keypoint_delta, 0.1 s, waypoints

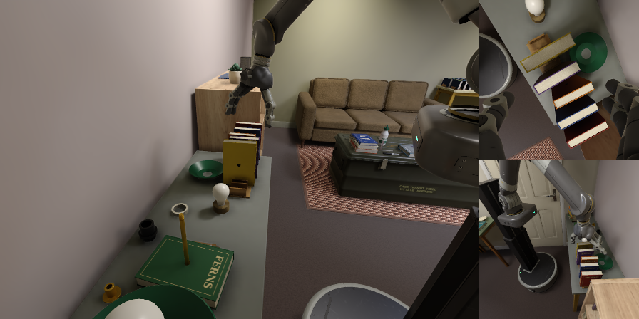R 44 245 834, -17 98 -6, -77 -10 63, 140, tips 0 -83 176, 30 81 179, 0 80 178, -30 125 157. Base. Camera 510, 1 46 89, 100 -2 0

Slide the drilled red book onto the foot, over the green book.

R495509592533492517500510452t500500500i500500500m500500500r500500500 B501500499
